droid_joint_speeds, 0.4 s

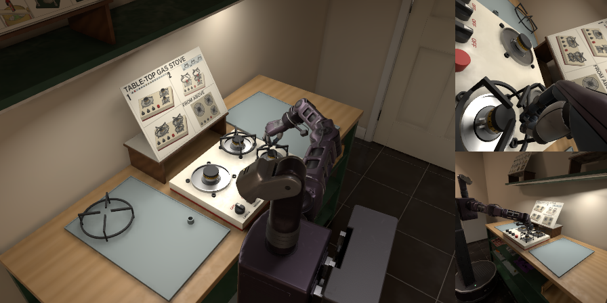R joints 83 93 -101 42 146 -69 -102, 318 -656 919, 16 -14 -98, 83 55 6, 0, tips 12 32 104, 20 44 106, 6 45 105, -8 35 47, -18 35 43. Torso joints 632. Base. Camera -84 494 1873, 35 -69 -64, -89 -46 0

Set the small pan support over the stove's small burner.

[-0.01, 0.01, -0.01, 0.03, 0.01, 0.02, 0.00, 1.00, 0.000, 0.000, 0.000, 0.000, 0.000, 0.000, 0.000, 0.000, 0.000, 0.000, 0.000, 0.000, 0.000, 0.000, 0.000, 0.000, 0.000, 0.000, 0.000]
